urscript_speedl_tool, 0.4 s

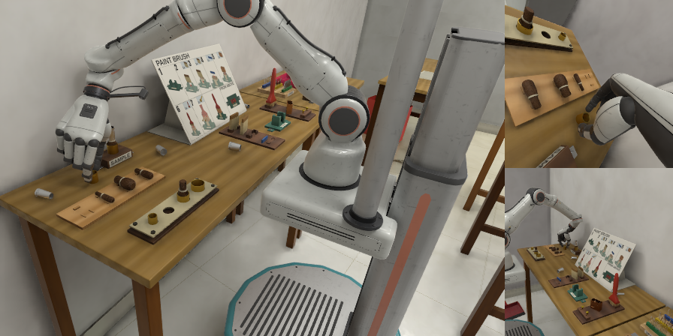R -398 499 811, -17 98 -1, 4 0 -100, 18, tips 21 39 176, 22 94 178, 9 62 105, -14 57 94, -30 55 85. Base. Camera 535, 4 49 87, 100 -8 0

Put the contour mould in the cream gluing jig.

speedl(in_tool([0.001, 0.000, 0.005, 0.00, 0.00, 0.00]), a=5)
rq_move(255)
set_thumb([0.001, 0.010, -0.003])
set_index([0.002, -0.014, -0.005])
set_middle([0.000, -0.001, -0.009])
set_ring([0.000, 0.000, -0.007])
set_little([0.000, -0.001, -0.005])
set_base([0.000, 0.000, 0.000])
